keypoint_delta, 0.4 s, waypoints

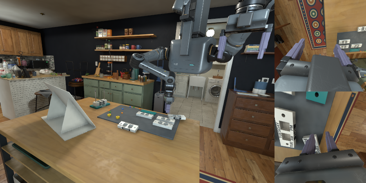R 266 378 976, 0 100 -1, 4 1 100, 34. L 336 -38 432, 0 100 0, -73 0 69, 94. Base. Camera 432, 1 23 97, 100 -5 0

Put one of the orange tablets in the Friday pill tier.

R357499573498500502498499502 L500500500500500500500500500 B500500500
